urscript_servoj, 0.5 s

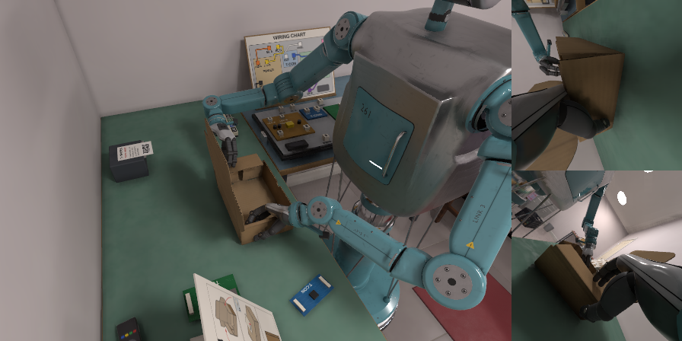R joints 24 34 -7 66 108 -90 -109, 444 -265 69, 19 58 -79, -9 82 57, 52, tips 15 13 125, 21 80 125, 4 80 125. L joints 40 28 -77 103 -1 -39 -16, 462 8 32, 77 4 -63, 0 100 6, 9, tips 23 -40 123, 21 -63 123, 4 -66 122. Torso joints 330. Base. Camera 662 467 728, -29 -68 -67, -92 39 1
servoj([0.4132, 0.6006, -0.1144, 1.1559, 1.8854, -1.5749, -1.8960]) # right
rq_move(116) # right
set_thumb([0.015, 0.013, 0.125]) # right
set_index([0.021, 0.080, 0.125]) # right
set_middle([0.004, 0.080, 0.125]) # right
servoj([0.6979, 0.4934, -1.3519, 1.8045, -0.0227, -0.6818, -0.2855]) # left
rq_move(230) # left
set_thumb([0.023, -0.040, 0.123]) # left
set_index([0.021, -0.063, 0.123]) # left
set_middle([0.004, -0.066, 0.122]) # left
set_torso([0.330])
set_base([0.000, 0.000, 0.0000])

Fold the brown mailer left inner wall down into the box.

servoj([0.4131, 0.6003, -0.1126, 1.1560, 1.8830, -1.5749, -1.8972]) # right
rq_move(132) # right
set_index([0.021, 0.070, 0.125]) # right
set_middle([0.004, 0.080, 0.126]) # right
servoj([0.6750, 0.4920, -1.3295, 1.7973, -0.0343, -0.6523, -0.2951]) # left
rq_move(254) # left
set_thumb([0.020, -0.071, 0.109]) # left
set_index([0.021, -0.053, 0.119]) # left
set_middle([0.004, -0.061, 0.122]) # left
set_base([0.000, 0.000, 0.0003])
